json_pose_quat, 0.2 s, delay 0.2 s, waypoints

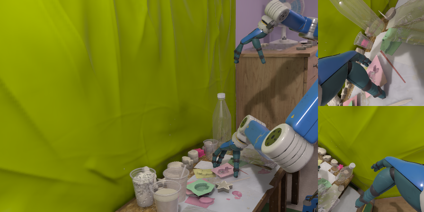R 492 -127 407, 0 0 -100, 100 0 0, 96, tips 15 -12 123, 21 106 124, 4 106 125. L 491 133 18, 11 20 -97, -91 41 -2, 93, tips 15 7 124, 21 -101 125, 4 -100 125. Camera -4 1224 593, 57 -78 -25, -82 -57 -7
{"right": {"position": [0.492, -0.127, 0.407], "rotation": [0.002, 0.708, 0.707, 0.000], "gripper": 0.096, "thumb": [0.015, -0.012, 0.123], "index": [0.021, 0.106, 0.124], "middle": [0.004, 0.106, 0.125]}, "left": {"position": [0.491, 0.133, 0.018], "rotation": [0.100, -0.541, 0.833, 0.053], "gripper": 0.093, "thumb": [0.015, 0.007, 0.124], "index": [0.021, -0.101, 0.125], "middle": [0.004, -0.100, 0.125]}}

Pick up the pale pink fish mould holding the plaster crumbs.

{"right": {"position": [0.492, -0.126, 0.407], "rotation": [0.002, 0.707, 0.707, 0.000]}, "left": {"rotation": [0.099, -0.545, 0.831, 0.054], "gripper": 0.077, "thumb": [0.015, -0.001, 0.125], "index": [0.021, -0.092, 0.126], "middle": [0.004, -0.092, 0.125]}}
